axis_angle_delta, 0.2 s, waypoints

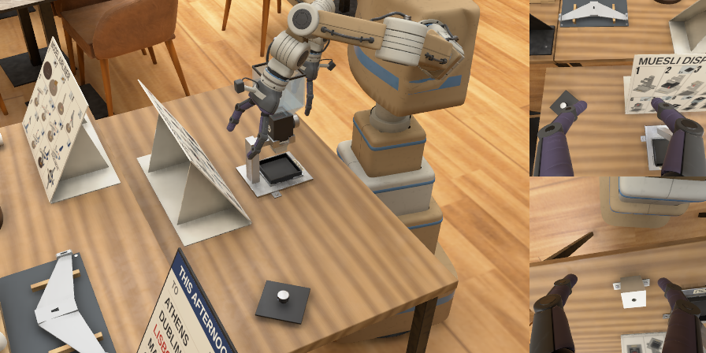R 260 -121 81, 19 0 -98, -1 100 0, 120, tips 0 -69 146, 0 68 146. L 549 369 316, 50 7 -86, 21 -98 4, 96, tips 0 58 147, 0 -54 147. Base. Camera 771 1553 1171, -18 -76 -63, -97 24 -1

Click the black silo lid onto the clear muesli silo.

right position: 0.0 0.0 0.0; gripper: 12.0; thumb: 0.0 0.0 0.0; index: 0.0 0.0 0.0
left position: -2.6 10.8 -9.8; rotation: -0.10 0.43 0.90 10.0; gripper: 9.8; thumb: 0.0 0.0 -0.1; index: 0.0 -0.3 -0.1
base: 0.1 0.1 0.0
